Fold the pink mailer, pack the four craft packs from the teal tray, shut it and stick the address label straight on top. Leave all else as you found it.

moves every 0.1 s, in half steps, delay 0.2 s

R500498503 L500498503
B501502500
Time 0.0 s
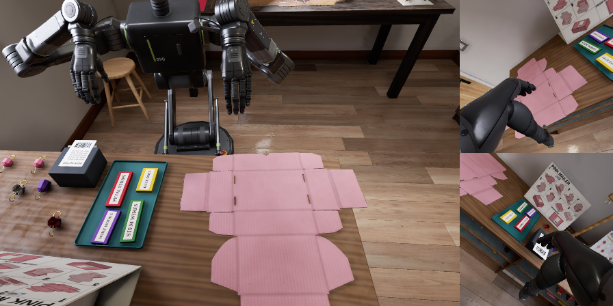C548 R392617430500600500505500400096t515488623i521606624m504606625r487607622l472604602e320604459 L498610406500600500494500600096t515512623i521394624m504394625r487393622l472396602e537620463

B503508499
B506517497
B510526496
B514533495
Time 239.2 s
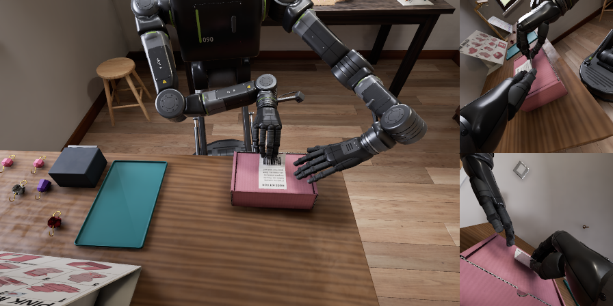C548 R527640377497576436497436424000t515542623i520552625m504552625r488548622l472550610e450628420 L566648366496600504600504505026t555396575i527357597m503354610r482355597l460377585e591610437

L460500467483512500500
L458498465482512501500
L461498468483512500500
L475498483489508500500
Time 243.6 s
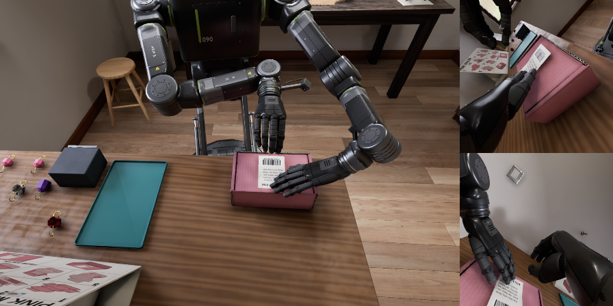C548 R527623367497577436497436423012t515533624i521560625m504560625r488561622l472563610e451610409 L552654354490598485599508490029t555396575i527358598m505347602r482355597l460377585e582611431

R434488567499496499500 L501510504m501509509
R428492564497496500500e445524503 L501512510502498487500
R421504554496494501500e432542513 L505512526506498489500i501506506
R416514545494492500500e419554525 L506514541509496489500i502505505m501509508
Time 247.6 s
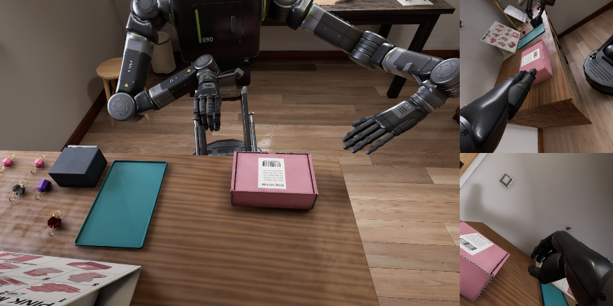C548 R487626393506571430507429429013t515533624i521560625m504560625r488561622l472563610e408633426 L600635383497600499596504526030t555396575i527357597m504346602r483355597l460377585e610604458

hold
Lm500500499
Rt500499500i500502500m500502500r500502500l500502500
Rt500493500i500508500m500508500r500508500l500507500
Rt500488500i500513500m500512500r500512500l500512500
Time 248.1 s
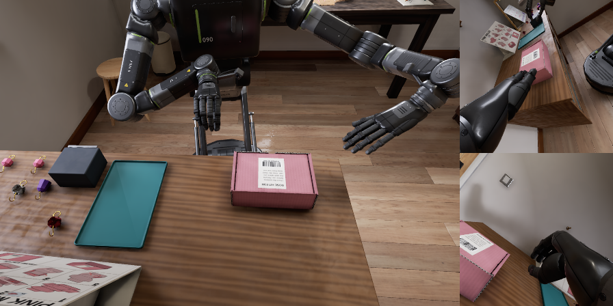C548 R487626393506571430506429429013t515533624i521560625m504560625r488561622l472563610e408633426 L600635383497600499596504526030t555396575i527357597m504347601r483355597l460377585e610604458

Rt500484500i500516500m500516500r500516500l499515500
Rt500487500i500513500m500513500r500511500l501512499
Ri500507500r500507500l501508499
Rr500503500
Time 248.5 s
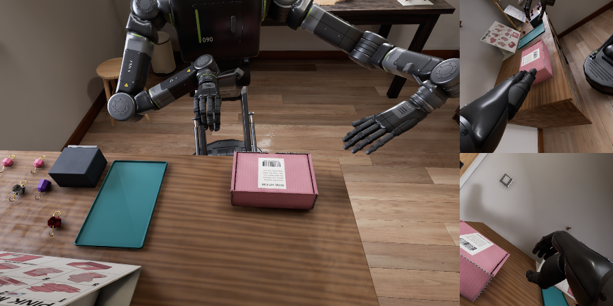C548 R487626393506571430506429429037t515521624i521573625m504573626r488573622l472575610e408633426 L600635383497600499596504526030t555396575i527357597m504347601r483355597l460377585e610604458

Rl500501500
hold
hold
hold
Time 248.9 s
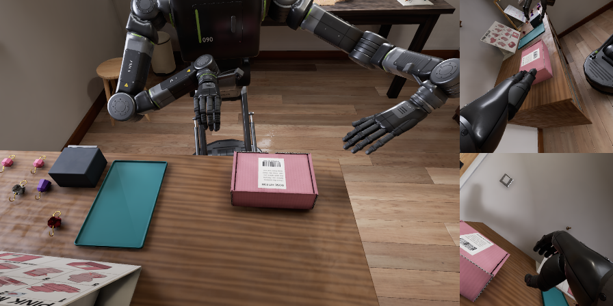C548 R487626393506571430506429429052t515514624i521580625m504581625r487581622l473583609e408633426 L600635383497600499596504526030t555396575i527357597m504347601r483355597l460377585e610604458

hold
hold
hold
hold
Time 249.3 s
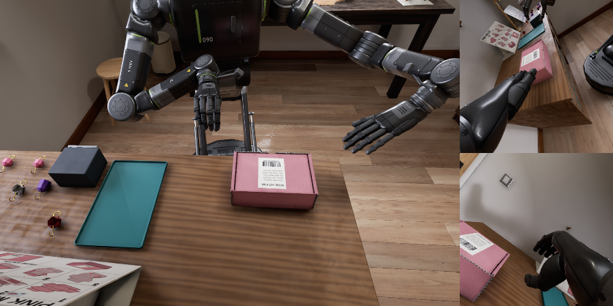C548 R487626393506571430506429429052t515513624i521580625m504581626r487581622l473583609e408633426 L600635383497600499596504526030t555396575i527357597m504347601r483355597l460377585e610604458

done
